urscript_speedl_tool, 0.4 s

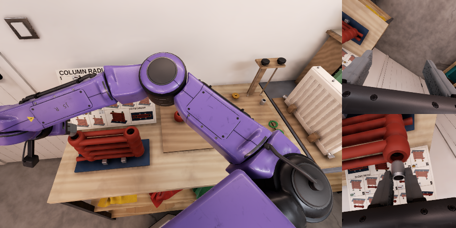R -348 454 294, -5 86 50, -99 0 -10, 24. L -540 233 74, 0 100 0, -84 0 -54, 94. Base. Head -33 52. Camera 694, 0 78 62, 100 0 0

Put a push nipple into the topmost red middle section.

speedl(in_tool([0.027, 0.000, 0.047, 0.00, 0.00, 0.00]), a=5) # right
rq_move(221) # right
speedl(in_tool([0.000, 0.000, 0.000, 0.00, 0.00, 0.00]), a=5) # left
rq_move(0) # left
set_base([0.000, 0.000, 0.000])
set_head([0.00, 0.00])
